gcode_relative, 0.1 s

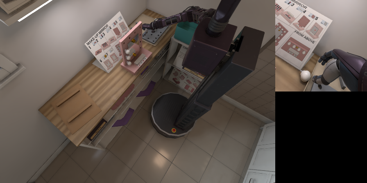R 589 -310 883, 35 23 -91, 93 -7 35, 41, tips 13 12 105, 20 66 106, 5 66 105, -8 33 55, -18 33 50. Base. Camera 74 592 1817, 24 -36 -90, -87 -50 -4

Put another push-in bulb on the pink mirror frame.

G91 G1 X2.8 Y5.2 Z-4.2 A3.9 B0.7 C-0.9 S41.0
